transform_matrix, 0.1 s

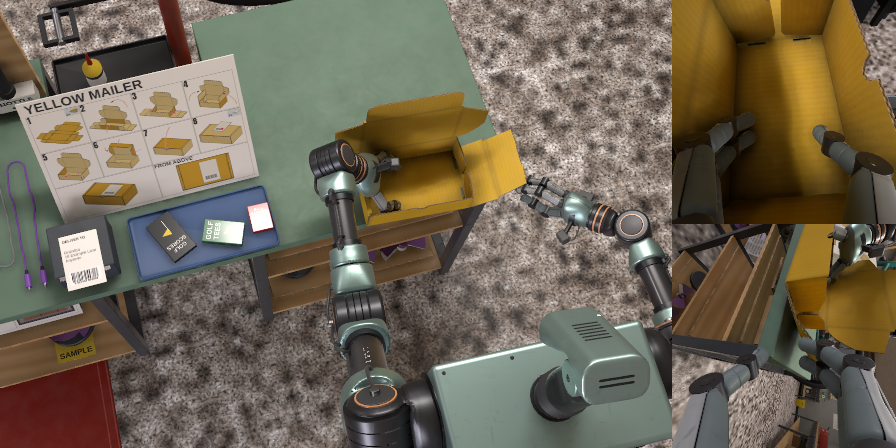R 517 -233 871, 64 68 -36, 25 27 93, 33, tips 0 -26 146, 12 23 147, -12 24 147. L 596 41 863, -2 -59 -81, -99 14 -8, 64, tips 0 41 146, 12 -39 146, -12 -40 147. Base. Camera -49 377 2583, 32 -11 -94, -22 -97 4
right matrix: -0.725 0.248 0.642 0.517 0.688 0.266 0.675 -0.233 -0.003 0.932 -0.363 0.871; gripper: 0.033; thumb: 0.000 -0.026 0.146; index: 0.012 0.023 0.147; middle: -0.012 0.024 0.147
left matrix: -0.160 -0.987 -0.015 0.596 -0.794 0.137 -0.593 0.041 0.587 -0.083 -0.805 0.863; gripper: 0.064; thumb: 0.000 0.041 0.146; index: 0.012 -0.039 0.146; middle: -0.012 -0.040 0.147
base: 0.000 0.000 0.000

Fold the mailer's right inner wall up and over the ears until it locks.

right matrix: -0.772 0.284 0.569 0.522 0.636 0.350 0.688 -0.219 -0.004 0.892 -0.451 0.896; gripper: 0.035; index: 0.012 0.025 0.147; middle: -0.012 0.026 0.147
left matrix: -0.166 -0.986 -0.003 0.595 -0.796 0.136 -0.589 0.041 0.582 -0.095 -0.808 0.851; gripper: 0.065; thumb: 0.000 0.042 0.146; index: 0.012 -0.040 0.146; middle: -0.012 -0.041 0.147
